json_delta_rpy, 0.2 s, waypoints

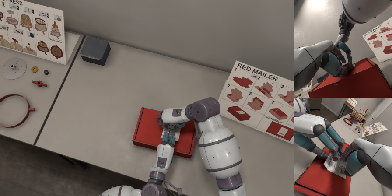R 721 -50 905, -1 1 -100, -10 99 1, 27, tips 22 34 153, 30 81 155, 6 82 154. L 663 -65 919, 81 10 -57, -56 -13 -82, 16, tips 22 -38 153, 30 -75 154, 6 -75 154. Base. Camera 325 -127 2194, 35 16 -92, 35 -94 -3

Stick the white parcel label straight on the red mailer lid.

{"right": {"position": {"x": 0.3, "y": -0.6, "z": -6.8}, "rotation": {"roll": -0.4, "pitch": -0.1, "yaw": 0.0}, "grip": 0.24, "thumb": {"thumb_x": -1.0, "thumb_y": -0.3, "thumb_z": 1.0}, "index": {"index_x": 0.0, "index_y": 2.2, "index_z": 0.7}, "middle": {"middle_x": -0.1, "middle_y": 0.4, "middle_z": -0.2}}, "left": {"position": {"x": 0.1, "y": 0.0, "z": 0.1}, "rotation": {"roll": 0.0, "pitch": 0.1, "yaw": 0.0}, "grip": 0.15, "thumb": {"thumb_x": 0.1, "thumb_y": 1.1, "thumb_z": 0.0}, "index": {"index_x": 0.0, "index_y": -1.5, "index_z": 1.0}, "middle": {"middle_x": 0.0, "middle_y": -0.6, "middle_z": 0.0}}, "base": {"forward": -0.1, "left": 0.0, "turn_left": 0.0}}
